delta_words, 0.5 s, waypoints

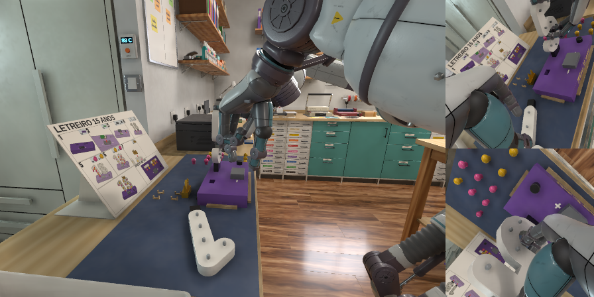R -14 127 770, -100 3 5, 3 100 4, 104, tips 22 -4 153, 33 122 155, 8 119 154. L 40 132 412, -1 100 0, 68 1 -73, 21, tips 21 -30 154, 22 -87 155, 9 -55 93. Base. Camera 354, 0 27 96, 100 0 0

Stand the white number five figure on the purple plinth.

R left 1 down 17 near 9 tipaway 3 close 15t498521501i502495501m499488500 L right 0 open 1t500500500i500500500m500500500
